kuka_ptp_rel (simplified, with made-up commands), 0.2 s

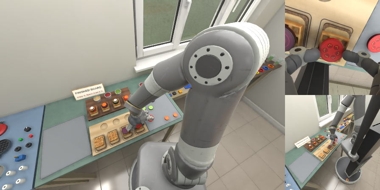R joints -2 14 41 144 -33 32 105, 305 200 60, 3 -3 -100, 66 -75 4, 40, tips 0 -35 158, 30 109 168, 0 28 160, -30 109 168. Torso joints 766. Base. Camera 15 160 778, 61 2 -79, 4 -100 0

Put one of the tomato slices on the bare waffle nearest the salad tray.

PTP_REL {A1 0.39, A2 -0.38, A3 0.41, A4 -0.06, A5 0.57, A6 0.37, A7 -0.70}
GRIP(41.7)
SET_thumb({thumb_x 0.0, thumb_y -4.2, thumb_z 0.8})
SET_middle({middle_x 0.0, middle_y 3.5, middle_z 0.6})
